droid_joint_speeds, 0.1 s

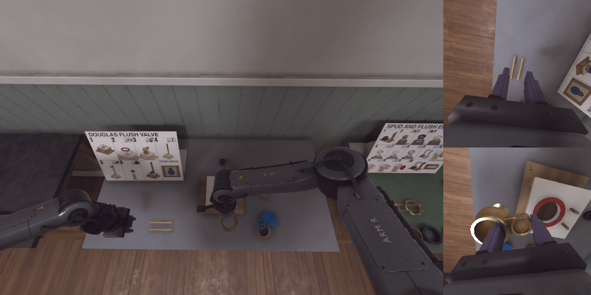R joints 73 8 -117 93 -62 -19 -117, 349 -11 159, 1 0 -100, 93 37 1, 53. L joints 70 73 -113 118 -54 -24 39, 288 363 188, 0 0 -100, 100 0 0, 32. Torso joints 786. Base. Head 0 62. Camera 224 0 960, 47 0 -88, 0 -100 0

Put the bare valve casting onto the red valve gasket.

[0.11, -0.05, 0.22, -0.47, -0.12, 0.23, 0.27, 0.54, 0.00, 0.01, 0.00, 0.00, 0.00, 0.00, -0.01, 0.66, 0.000, 0.000, 0.000, 0.00, 0.00, 0.00]
